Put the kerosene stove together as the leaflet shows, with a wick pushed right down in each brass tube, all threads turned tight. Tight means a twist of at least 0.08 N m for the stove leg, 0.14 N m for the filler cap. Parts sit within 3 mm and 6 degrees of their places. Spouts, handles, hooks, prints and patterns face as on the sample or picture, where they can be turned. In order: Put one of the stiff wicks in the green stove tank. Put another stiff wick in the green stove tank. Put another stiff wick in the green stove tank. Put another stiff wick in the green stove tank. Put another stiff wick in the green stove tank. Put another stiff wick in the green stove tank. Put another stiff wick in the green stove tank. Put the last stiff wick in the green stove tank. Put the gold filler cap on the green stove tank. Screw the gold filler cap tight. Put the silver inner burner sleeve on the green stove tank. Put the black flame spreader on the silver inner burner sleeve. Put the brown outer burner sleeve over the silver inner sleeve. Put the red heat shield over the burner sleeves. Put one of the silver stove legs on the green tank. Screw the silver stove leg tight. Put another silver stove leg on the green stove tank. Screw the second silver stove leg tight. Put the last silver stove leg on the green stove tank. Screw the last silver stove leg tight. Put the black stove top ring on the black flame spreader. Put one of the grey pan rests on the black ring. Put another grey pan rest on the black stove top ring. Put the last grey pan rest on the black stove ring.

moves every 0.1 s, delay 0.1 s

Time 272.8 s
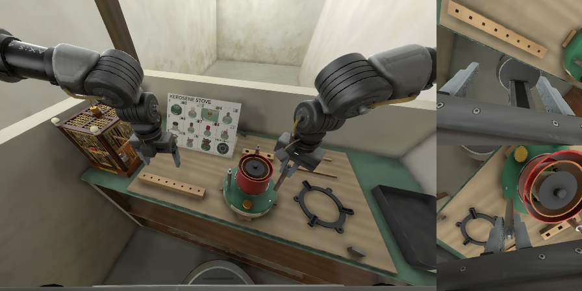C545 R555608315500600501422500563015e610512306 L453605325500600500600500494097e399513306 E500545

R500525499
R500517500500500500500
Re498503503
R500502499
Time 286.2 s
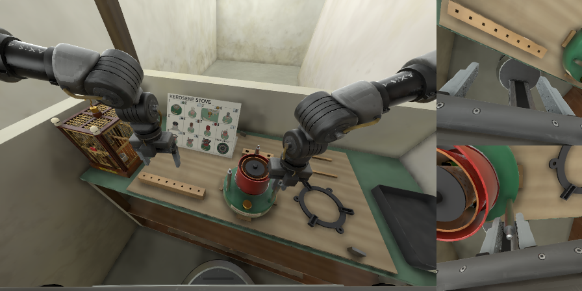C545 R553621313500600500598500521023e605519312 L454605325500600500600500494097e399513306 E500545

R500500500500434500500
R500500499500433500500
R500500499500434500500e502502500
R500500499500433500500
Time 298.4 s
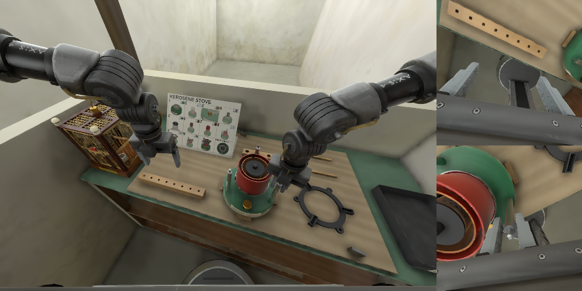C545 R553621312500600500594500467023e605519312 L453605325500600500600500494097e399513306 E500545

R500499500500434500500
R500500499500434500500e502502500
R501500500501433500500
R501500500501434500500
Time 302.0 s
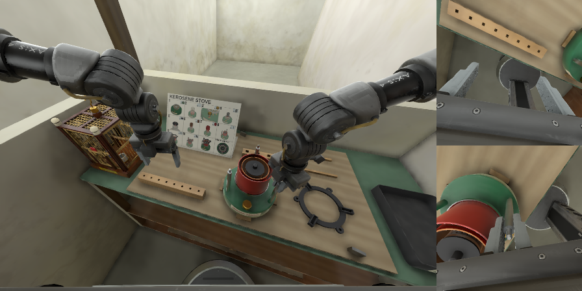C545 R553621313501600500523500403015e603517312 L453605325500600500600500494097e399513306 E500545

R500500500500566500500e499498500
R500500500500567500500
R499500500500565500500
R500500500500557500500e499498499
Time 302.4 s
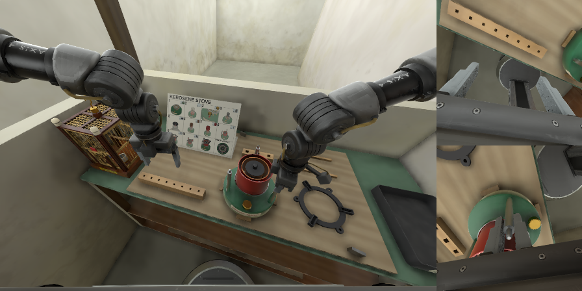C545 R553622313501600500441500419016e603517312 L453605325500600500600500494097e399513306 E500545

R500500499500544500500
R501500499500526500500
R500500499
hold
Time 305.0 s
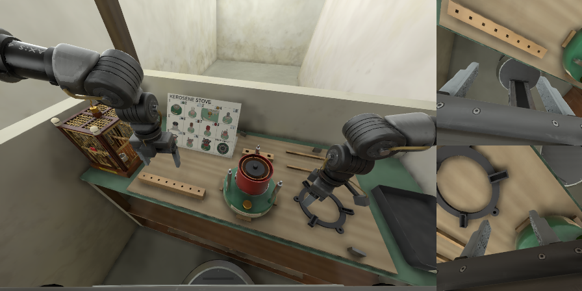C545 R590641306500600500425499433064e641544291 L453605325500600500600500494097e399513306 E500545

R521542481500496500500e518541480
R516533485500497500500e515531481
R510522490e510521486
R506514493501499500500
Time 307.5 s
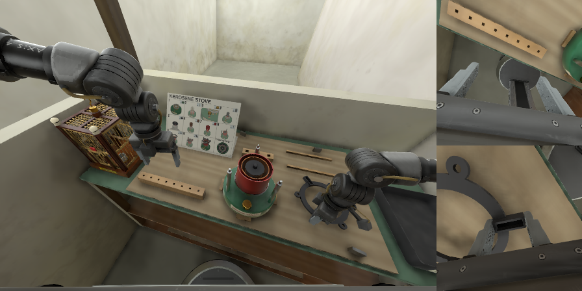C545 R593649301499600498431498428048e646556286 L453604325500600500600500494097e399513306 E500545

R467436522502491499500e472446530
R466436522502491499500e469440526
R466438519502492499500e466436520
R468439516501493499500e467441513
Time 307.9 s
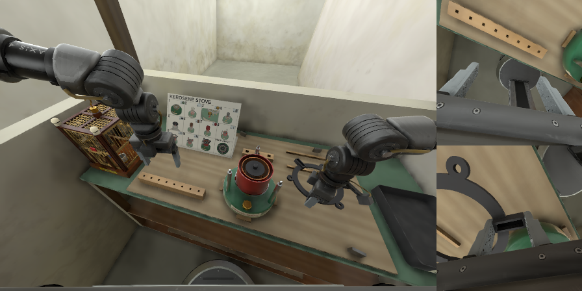C546 R581627309499600498439498421048e636535295 L453605325500600500600500494097e399513306 E500545

R472445513501493499500e472451507
R475453510501494499500e477463504
R478465507502494499500e480471503
R478474505502495499500e479477506
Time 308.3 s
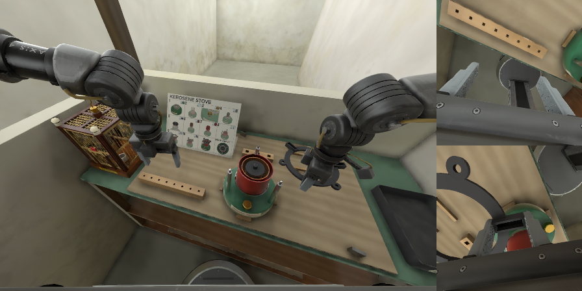C546 R571609313500600498446498416048e627520298 L453605325500600500600500494097e399513306 E500545

R469482503502493499500e471481513
R457486501501491500500e460483520
R443489498501487500500e447482525
R435490495501486499500e439481526
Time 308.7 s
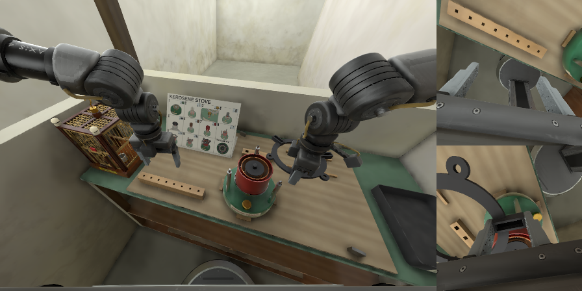C546 R552603313500600498458498409048e613513304 L453605325500600500600500494097e399513306 E500545

R437491490502486499500e438483522
R445493487502488500500e444486516
R459499487502491500500e456492512
R470505490502494500500e465499511
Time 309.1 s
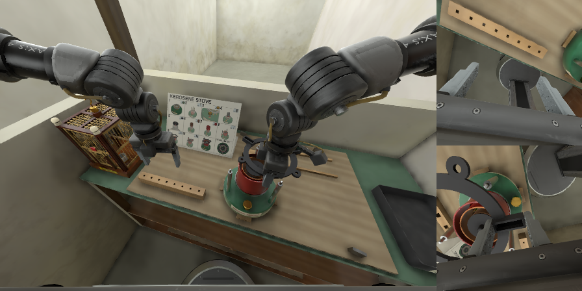C545 R534601309501600498471499404048e592509311 L454605325500600500600500494097e399513306 E500545

R484509494e478504508
R493509498501499500500e489504505
Re496502503
R500501500
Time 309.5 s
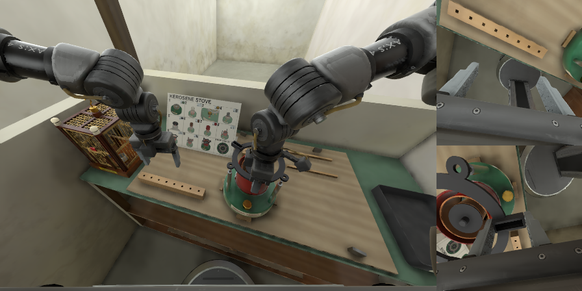C546 R530605307500600498474498403048e586511314 L453605325500600500600500494097e399513306 E500545

hold
R500498500503500500500
R500498500
R500498500503500499500
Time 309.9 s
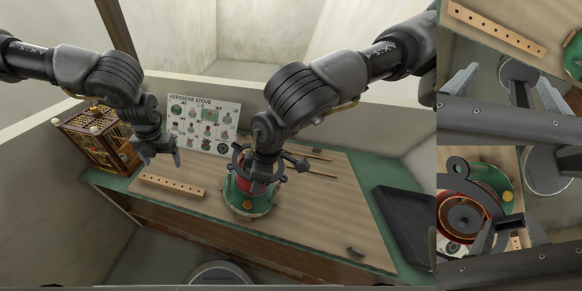C546 R530605307500600499474499403048e586511314 L453605325500600500600500494097e399513306 E500545

hold
hold
hold
R500502502503500500500
R500506503504501499500
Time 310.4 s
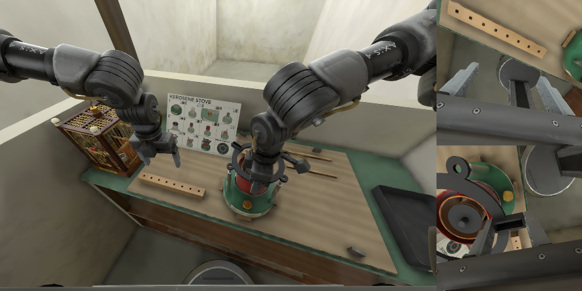C546 R530606307500600500474500403048e585511314 L453605325500600500600500494097e399513306 E500545

R500510502
R500512501
R500512500
R500511500
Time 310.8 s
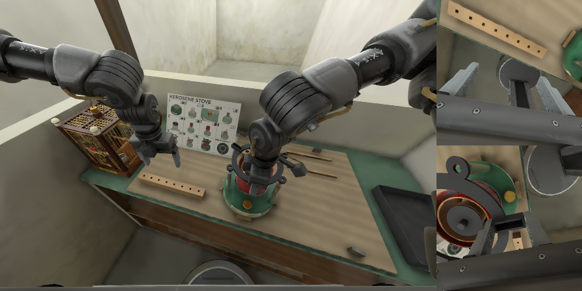C546 R530610308501600501473502404048e584515317 L454605325500600500600500494097e399513306 E500545

R500509500
R500507500
hold
hold
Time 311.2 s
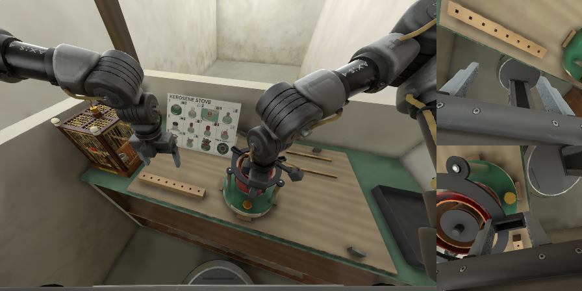C546 R529614308501600501473502404048e582517318 L453605325500600500600500494097e399513306 E500545

hold
R501500500500500500512
hold
hold
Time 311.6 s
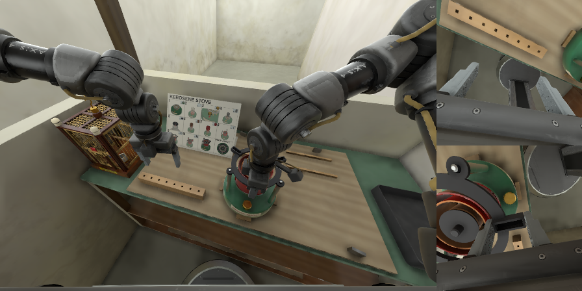C545 R530614308501600501473501404048e583518318 L454605325500600500600500494097e399513306 E500545

hold
R500499500
R499494500e500492496
R500487500e504487493
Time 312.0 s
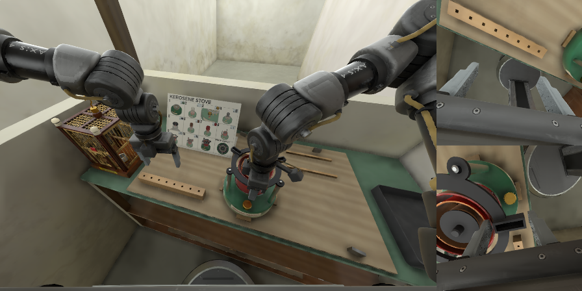C545 R530613308501600501473502404060e583517318 L453605325500600500600500494097e399513306 E500545

R502477501500499500500e508481488
R506472504500497500497
R514478510501494500500
R523489516502491499500
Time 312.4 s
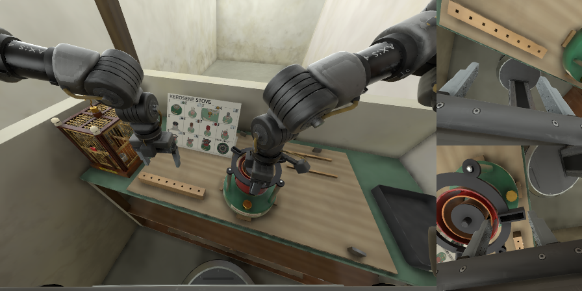C545 R533604310501600502478503402057e588510314 L454605325500600500600500494097e399513306 E500545

R536498526503486499500
R547502535504482498500
R555503541504478498500e549510485
R559502543505476497500
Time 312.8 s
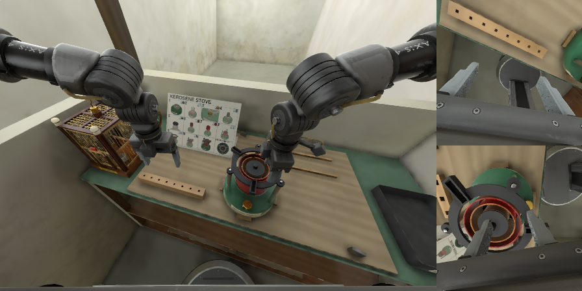C546 R548604322501600506498506400057e603513309 L454605325500600500600500494097e399513306 E500545

R561505544505476496500
R560510544506476496500
R559519544505476495500
R558526543505477495500e530524489
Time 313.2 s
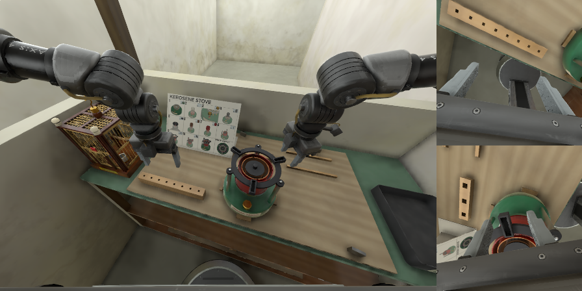C545 R570608339502599513530512405057e620520304 L453605325500600500600500494097e399513306 E500545

R556531542505478495500e525524491
R555531541505478495500e521524493
R555531541505478494500e520529495
R555532541505478494500e518532496
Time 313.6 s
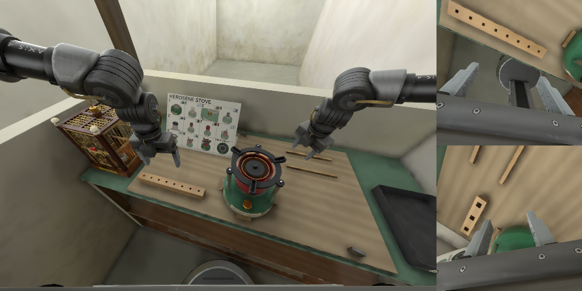C545 R591620354504598519557514419057e628529301 L453605325500600500600500494097e399513306 E500545

R555533542505478494500e517539497
R556533542505478493500e512535499
R555532541505479493500
R555532541505479492500
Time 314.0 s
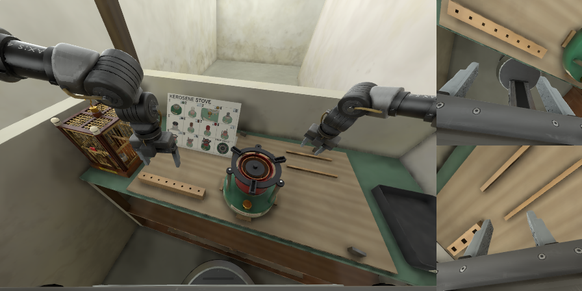C545 R612632370505597526579512439057e633542301 L453605325500600500600500494097e399513306 E500545

R553531542505478492500
R552531541505479492500e490532514
R549529539504481493500
R544527534504483493500
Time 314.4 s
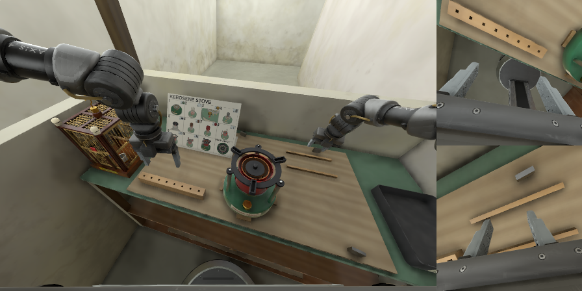C545 R634646387506594532594506466057e629554306 L453606325500600500600500494097e399513306 E500545

R536522529504486494500
R527516522503489495500
R518510516502492496500
R510506511e484521510
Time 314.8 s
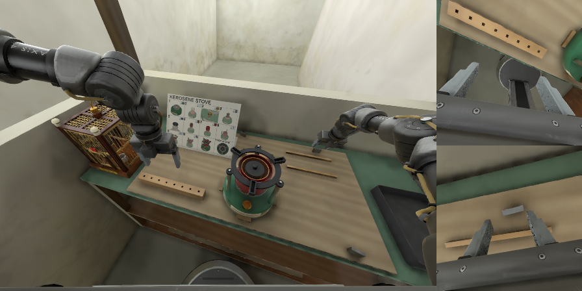C545 R644652394507593536598501479057e620564312 L453606325500600500600500494097e399513306 E500545

R504503506501498499500
R501502502
hold
hold
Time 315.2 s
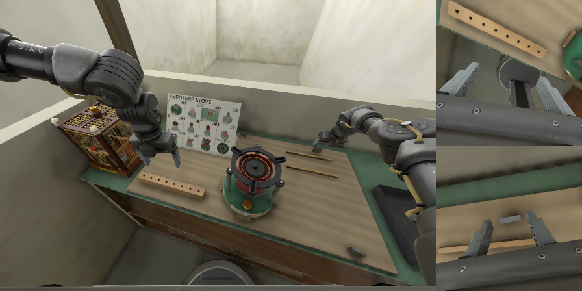C545 R645652395507593536598500480057e618567314 L453605325500600500600500494097e399513306 E500545

hold
hold
R499505500
R499510500
R499516500
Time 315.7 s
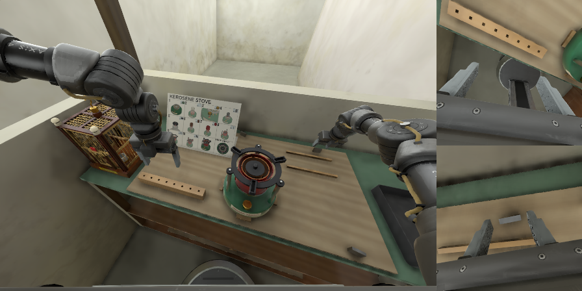C545 R645653395507593536598500480057e617568314 L453605325500600500600500494097e399513306 E500545

R500518500
R499517499500500499500
R499512500501500499460
R500506500500500500460
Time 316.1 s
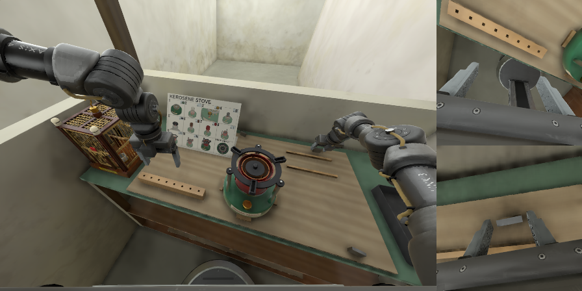C546 R645660395508593537598500480057e615573314 L453605325500600500600500494097e399513306 E500545

R501502500500500500460
R500500500500500500460
R499500500500500500460
hold
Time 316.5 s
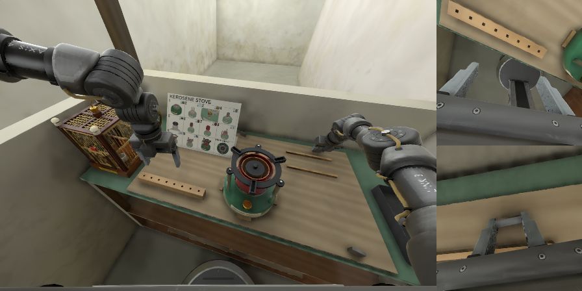C545 R645660395507593537598500480039e615574315 L453605325500600500600500494097e399513306 E500545

R500499500
R500493500
R498485499500501500500
R491474493500504501500
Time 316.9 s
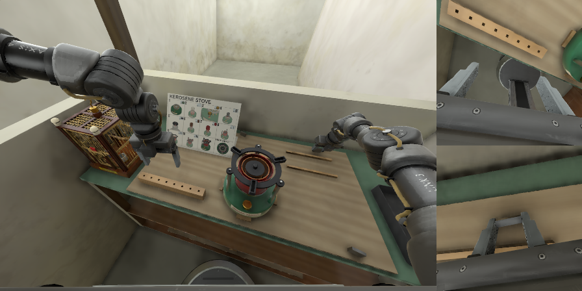C546 R644657395508593536598500480039e616572314 L453605325500600500600500494097e399513306 E500545

R481466486499508501500
R466461475497513502500
R454461467496517503500
R446461462496520504500
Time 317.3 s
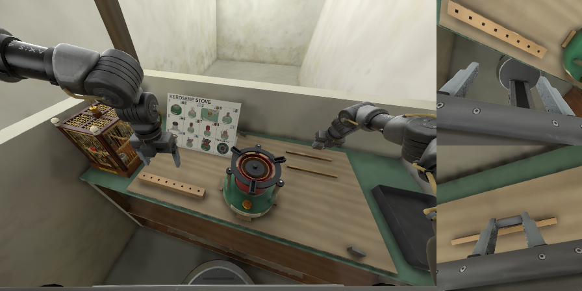C545 R634645387511594533594501465039e628557307 L453605325500600500600500494097e399513306 E500545

R444461460496521503500e510469489
R444461460496522503500
R443461460496522502500e491469504
R443461460496522502500e482459508
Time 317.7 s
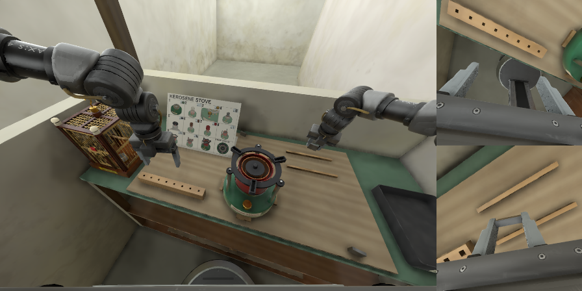C545 R613630372516595526580503440039e630546304 L453605325500600500600500494097e399513306 E500545

R442461459496522501500e471446511
R443461458496523501500e463439510
R443461458496524500500e456440509
R444461458497524500500e452443506
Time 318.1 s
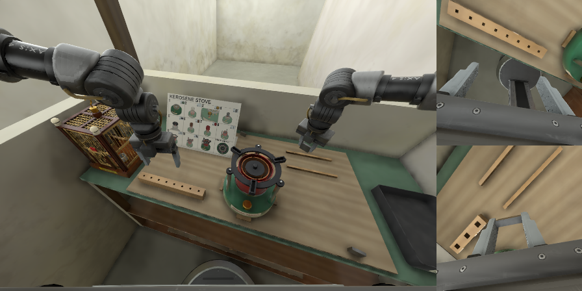C545 R592615357521596517560501420039e618525307 L454605325500600500600500494097e399513306 E500545

R443462458497524499500e448446504
R442466457498524499500e446453502
R440473456498524498500e440458501
R437481455498525497500e438468503
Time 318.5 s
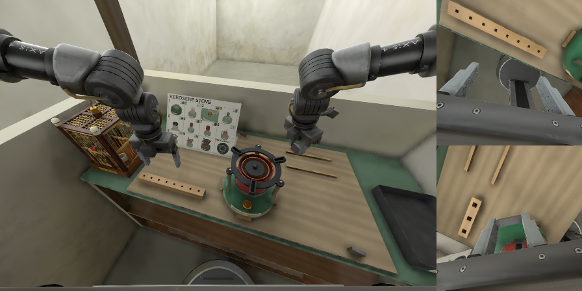C545 R570602340526596508532500405039e598507308 L453605325500600500600500494097e399513306 E500545

R435488454498526497500e437480506
R435493454499526496500e437487505
R437495454499525496500e434486499
R440496456500524496500e438489497
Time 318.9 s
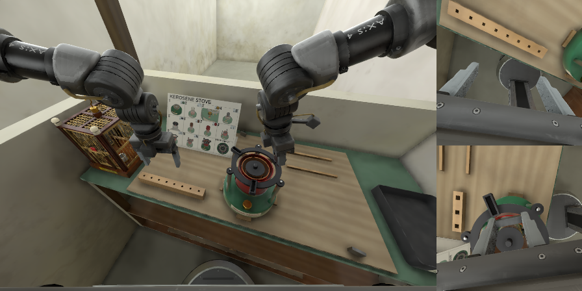C546 R546599323532595498500498400039e574499308 L453605325500600500600500494097e399513306 E500545

R446496460500522496500
R457501469500517496500
R468507477499513497500
R481512487
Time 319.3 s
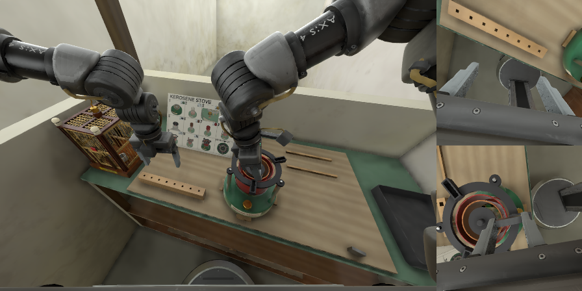C545 R529599310536593491477500403039e557500308 L454605325500600500600500494097e399513306 E500545

R491512494500504500500
R497508498
hold
hold
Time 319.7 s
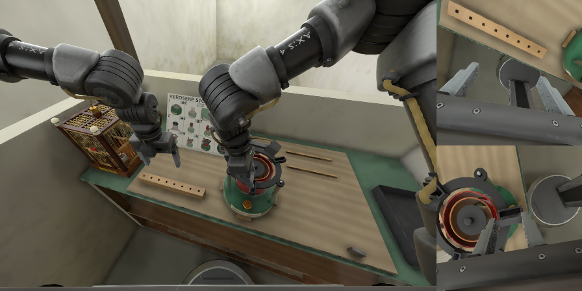C545 R527602309536593490473500404039e554502310 L453605325500600500600500494097e399513306 E500545

hold
R500500500
R502501500
R506503499
R508506498
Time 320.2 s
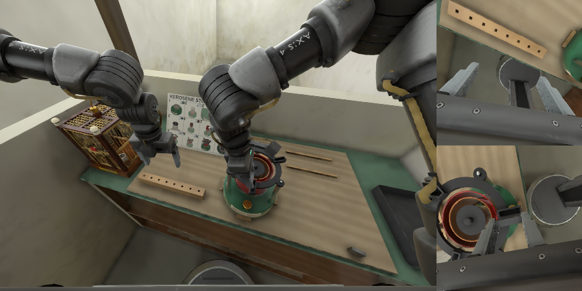C545 R528603308536593490473500404039e555503310 L454605325500600500600500494097e399513306 E500545

R507508498
R505509498
R502510499
R500510500
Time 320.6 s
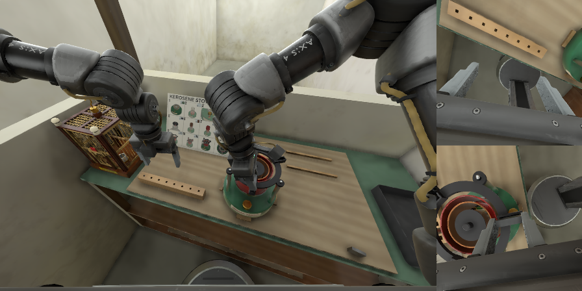C545 R530606308536593490473500404039e556505312 L453605325500600500600500494097e399513306 E500545

R500509500
R500506500
hold
hold
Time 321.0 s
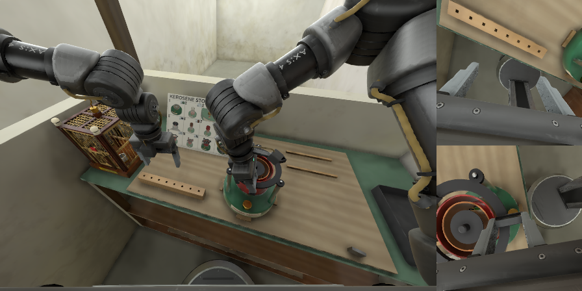C545 R530608308536593490473500404039e556507313 L454605325500600500600500494097e399513306 E500545

hold
R500501500499499500514
hold
R500501500500500500500
hold
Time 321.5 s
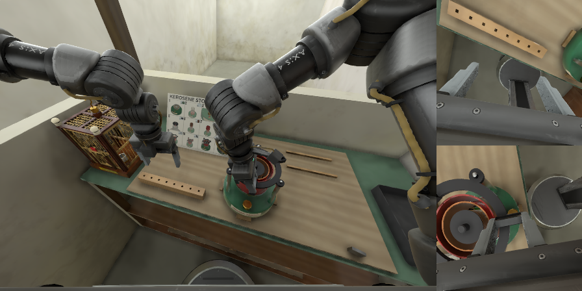C545 R530609308536593490474499403053e556507313 L453605325500600500600500494097e399513306 E500545

hold
hold
R500497499
R500491500
R502482500e505485490
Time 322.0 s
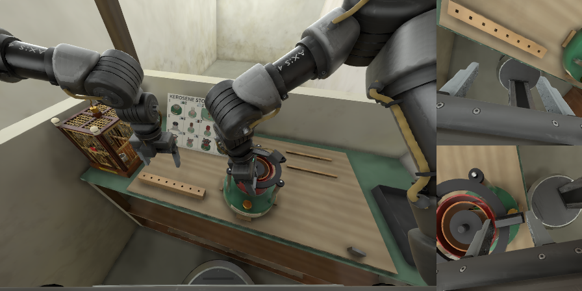C545 R530607308536593490474500404053e556506313 L454605325500600500600500494097e399513306 E500545

R505473501e510478486
R513474502501500502500e520479487
R523484504501501503500e533487493
R538498507502502505475e548496497
